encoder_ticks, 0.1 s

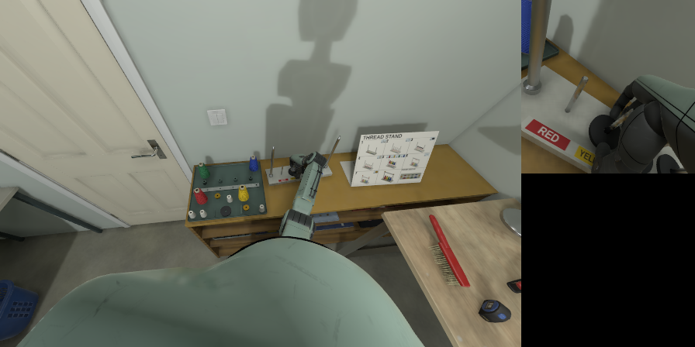R joints -1 32 60 26 -64 -39, 752 107 32, -4 6 -100, 81 58 0, 30, tips 20 22 133, 21 89 134, 8 54 76, -13 51 68. Torso joints 744. Base. Head 24 54. Camera 97 30 865, 54 24 -81, 41 -91 0
2041,2415,2727,2341,1320,1601,30,20,22,133,21,89,134,8,54,76,-13,51,68,744,0,0,2048,2322,2659

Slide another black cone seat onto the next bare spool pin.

2041,2415,2730,2340,1317,1603,29,21,22,134,21,89,134,8,54,77,-13,51,68,744,0,0,2048,2322,2659
